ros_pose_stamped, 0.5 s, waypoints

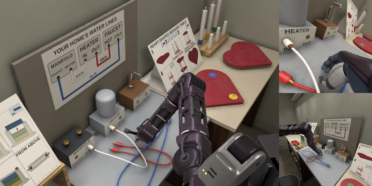R 175 -563 27, 30 -14 -94, -43 -90 -1, 15, tips 13 28 103, 19 55 105, 5 56 104, -8 34 55, -18 33 50. Base. Camera 300 303 1056, -12 -75 -65, -99 15 0
pose: {position: {x: 0.1746, y: -0.5628, z: 0.0272}, orientation: {x: 0.962, y: -0.215, z: 0.166, w: 0.034}}
gripper: {position: 0.0150}
thumb: {thumb_x: 0.0130, thumb_y: 0.0280, thumb_z: 0.1030}
index: {index_x: 0.0195, index_y: 0.0555, index_z: 0.1046}
middle: {middle_x: 0.0051, middle_y: 0.0557, middle_z: 0.1044}
ring: {ring_x: -0.0082, ring_y: 0.0337, ring_z: 0.0551}
little: {little_x: -0.0179, little_y: 0.0326, little_z: 0.0498}
base: {forward: 0.0000, left: 0.0000, turn_left: 0.000}

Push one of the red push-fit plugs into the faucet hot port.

pose: {position: {x: 0.2149, y: -0.5353, z: 0.0185}, orientation: {x: 0.961, y: -0.217, z: 0.167, w: 0.036}}
gripper: {position: 0.0254}
thumb: {thumb_x: 0.0126, thumb_y: 0.0201, thumb_z: 0.1041}
index: {index_x: 0.0199, index_y: 0.0580, index_z: 0.1050}
middle: {middle_x: 0.0050, middle_y: 0.0584, middle_z: 0.1050}
ring: {ring_x: -0.0083, ring_y: 0.0339, ring_z: 0.0549}
little: {little_x: -0.0174, little_y: 0.0333, little_z: 0.0502}
base: {forward: 0.0000, left: 0.0001, turn_left: 0.000}
